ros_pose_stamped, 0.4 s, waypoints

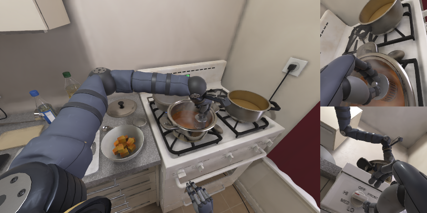R 382 47 821, 50 86 1, 1 -2 100, 35, tips 15 22 125, 23 72 125, 6 72 125, -10 40 66, -21 39 60. L 600 108 1074, 0 0 -100, -99 17 0, 6, tips 14 -40 124, 23 -59 125, 6 -63 125, -10 -43 56, -22 -42 51. Base. Head 32 38. Camera 124 45 1473, 67 42 -61, 53 -85 0
right_pose: {position: {x: 0.3821, y: 0.0472, z: 0.8210}, orientation: {x: 0.191, y: 0.677, z: 0.688, w: 0.178}}
right_gripper: {position: 0.0349}
right_thumb: {thumb_x: 0.0154, thumb_y: 0.0220, thumb_z: 0.1245}
right_index: {index_x: 0.0234, index_y: 0.0719, index_z: 0.1254}
right_middle: {middle_x: 0.0063, middle_y: 0.0720, middle_z: 0.1254}
right_ring: {ring_x: -0.0098, ring_y: 0.0404, ring_z: 0.0660}
right_little: {little_x: -0.0214, little_y: 0.0387, little_z: 0.0598}
left_pose: {position: {x: 0.5997, y: 0.1078, z: 1.0738}, orientation: {x: 0.643, y: -0.766, z: -0.001, w: 0.000}}
left_gripper: {position: 0.0062}
left_thumb: {thumb_x: 0.0144, thumb_y: -0.0395, thumb_z: 0.1241}
left_index: {index_x: 0.0233, index_y: -0.0590, index_z: 0.1248}
left_middle: {middle_x: 0.0058, middle_y: -0.0625, middle_z: 0.1253}
left_ring: {ring_x: -0.0102, ring_y: -0.0428, ring_z: 0.0560}
left_little: {little_x: -0.0218, little_y: -0.0419, little_z: 0.0506}
base: {forward: 0.0000, left: 0.0000, turn_left: 0.000}
head: {pan: 0.558, tilt: 0.662}

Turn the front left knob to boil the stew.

right_pose: {position: {x: 0.3822, y: 0.0475, z: 0.8213}, orientation: {x: 0.191, y: 0.677, z: 0.688, w: 0.178}}
right_gripper: {position: 0.0348}
right_thumb: {thumb_x: 0.0155, thumb_y: 0.0215, thumb_z: 0.1245}
right_index: {index_x: 0.0234, index_y: 0.0723, index_z: 0.1253}
right_middle: {middle_x: 0.0062, middle_y: 0.0723, middle_z: 0.1253}
right_ring: {ring_x: -0.0098, ring_y: 0.0407, ring_z: 0.0657}
right_little: {little_x: -0.0213, little_y: 0.0387, little_z: 0.0599}
left_pose: {position: {x: 0.5995, y: 0.1084, z: 1.0591}, orientation: {x: 0.644, y: -0.765, z: -0.001, w: 0.000}}
left_gripper: {position: 0.0000}
left_thumb: {thumb_x: 0.0173, thumb_y: -0.0594, thumb_z: 0.1161}
left_index: {index_x: 0.0216, index_y: -0.0505, index_z: 0.1217}
left_middle: {middle_x: 0.0059, middle_y: -0.0524, middle_z: 0.1205}
left_ring: {ring_x: -0.0103, ring_y: -0.0431, ring_z: 0.0559}
left_little: {little_x: -0.0212, little_y: -0.0414, little_z: 0.0509}
base: {forward: 0.0003, left: 0.0000, turn_left: 0.000}
